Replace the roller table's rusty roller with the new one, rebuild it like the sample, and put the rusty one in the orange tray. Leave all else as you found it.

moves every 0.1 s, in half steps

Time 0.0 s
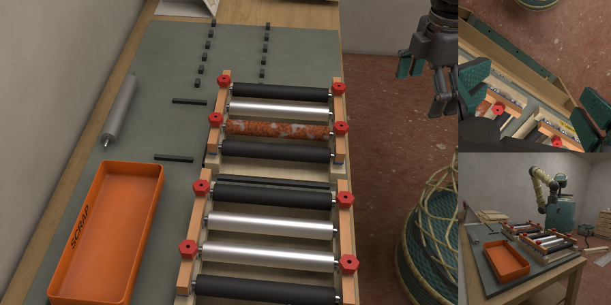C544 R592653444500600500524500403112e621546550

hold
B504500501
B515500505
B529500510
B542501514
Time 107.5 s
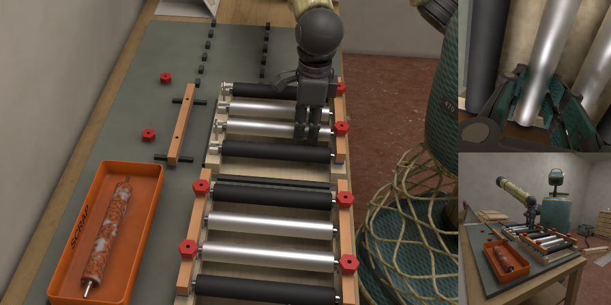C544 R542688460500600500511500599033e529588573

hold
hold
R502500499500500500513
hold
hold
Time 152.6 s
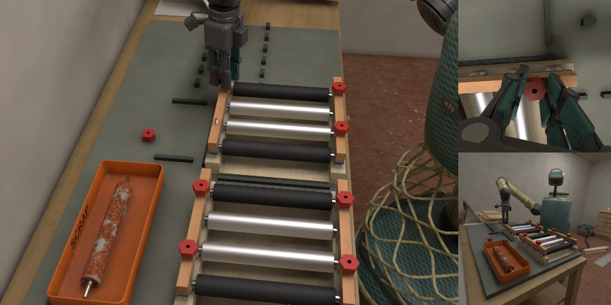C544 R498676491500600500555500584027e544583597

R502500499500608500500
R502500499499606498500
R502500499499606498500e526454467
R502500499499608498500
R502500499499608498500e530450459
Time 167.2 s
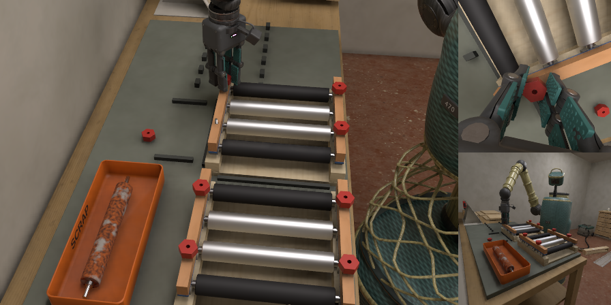C544 R498677491500600499421499439027e574543547

R500502500502608499500
R500502500502608499500e539486399
R500502500502608499500
R500502500502580499500
R500502500503536500500e511500463
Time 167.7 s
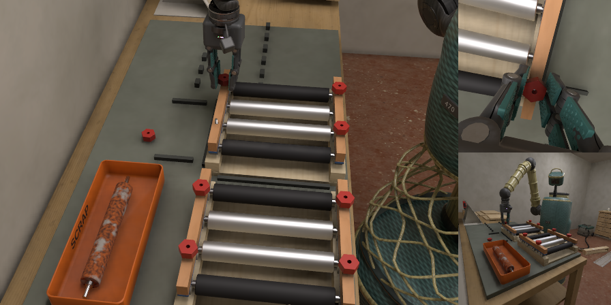C544 R498676491499600499402500521027e584540523

hold
R501502502502500499500
hold
R500502500502498499511
R500502500502494499500
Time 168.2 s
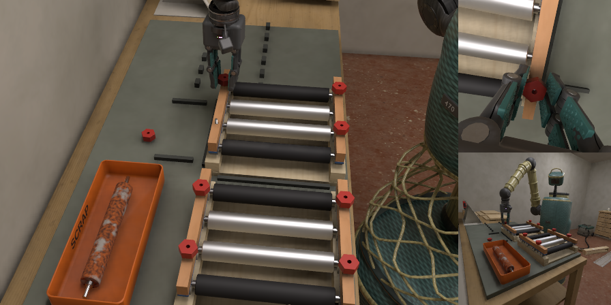C544 R498677491500600500403500522032e584539522

R500502500500486500500
R502500499500472500500
R503498500500456500500
R500500500500432500500
R500500500500408500500e466510583
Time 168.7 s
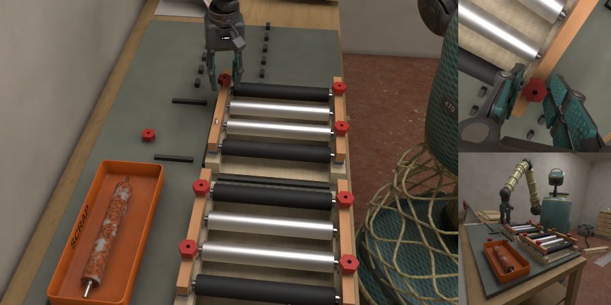C544 R498677491500600500402500478038e581540530

R500500500500394500500
R500500500500392500500e457522599
R502500499500392500500
R500500500500390500500e457532594
R500498500498390501500
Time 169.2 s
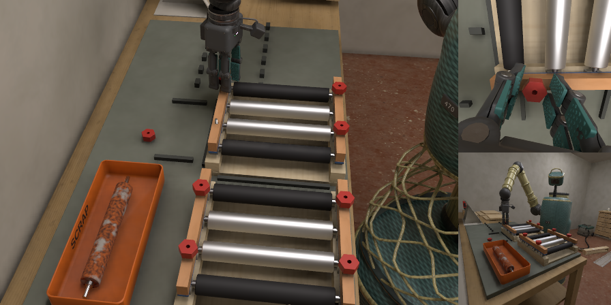C544 R498677491500600500469500405038e569546556

R499498498498392501500e455544588
R502500499500392500500
R500500500500390500500e455552576
R502500499500390500500e458556572
R500500500501392502500
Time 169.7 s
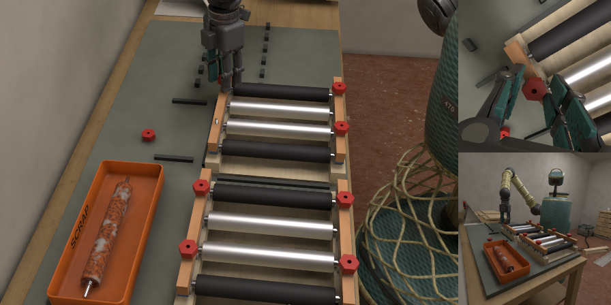C544 R498677491500600500567500426038e557560578

R500502500501392502500e462556557
R502500499500390500500
R500500500500392500500
R500500500500392500500e468554542
R503500498500390500500
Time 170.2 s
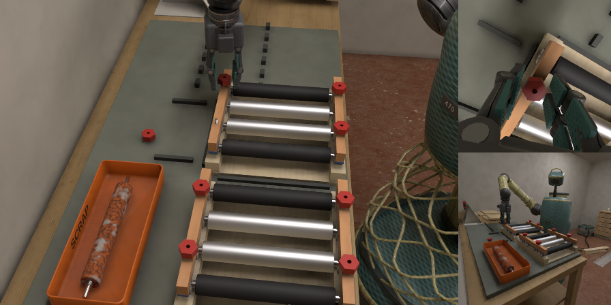C544 R498677491500600500598500520038e548574591

R500502500500390500500e473552534
R500500500500390500500
R500500497500392500500e478546525
R500500497500392500500
R500500500500394500500
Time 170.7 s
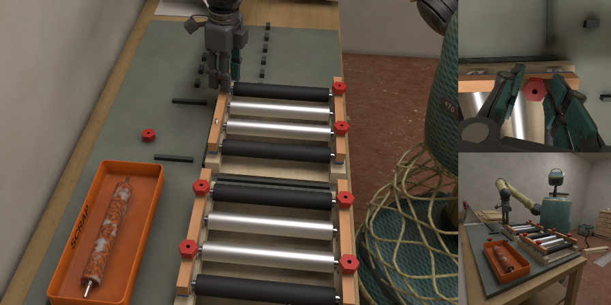C544 R498677491500600500533500594038e541587598

R500500500500402500500e484536519
R502500499501412502500
R502500499500434500500
R502498499500460500500
R502500499500484500485
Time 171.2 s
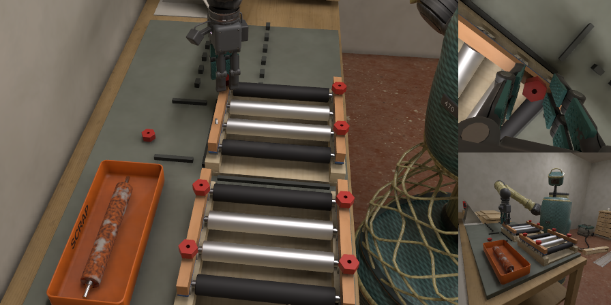C544 R498677491500600500472500596038e538593601

R502500499500502500500
R499500498500518500500e500500500
R499498498500536500500
R499498498500560500500
R499498498500584500495e512472489
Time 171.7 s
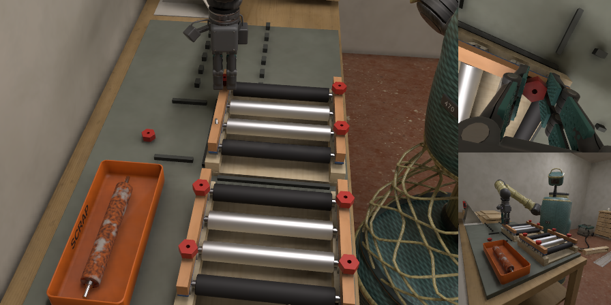C544 R498677491500600500507500600027e539591600

R500498500500602500500
R500500500500608500500e517462483
R500500500500610500500
R500500500500610500500e523456477
R500500500500610500500
